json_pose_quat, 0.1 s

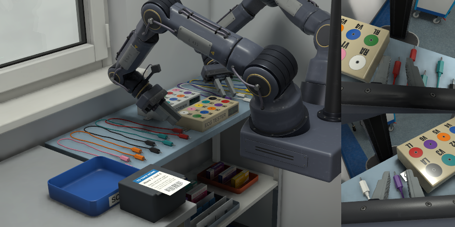R 419 -142 44, -72 41 -56, 49 87 0, 29. L 421 150 46, -76 -22 -62, -28 96 0, 27. Base. Camera -623 1415 707, 60 -71 -36, -77 -63 -3
{"right": {"position": [0.419, -0.142, 0.044], "rotation": [0.453, -0.225, -0.854, -0.120], "gripper": 0.029}, "left": {"position": [0.421, 0.150, 0.046], "rotation": [0.434, 0.126, -0.890, 0.062], "gripper": 0.027}, "base": [0.000, 0.000, 0.000]}

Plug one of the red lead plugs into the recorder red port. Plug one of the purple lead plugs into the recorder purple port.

{"right": {"position": [0.419, -0.143, 0.038]}, "left": {"position": [0.422, 0.150, 0.040], "rotation": [0.433, 0.125, -0.890, 0.063]}}
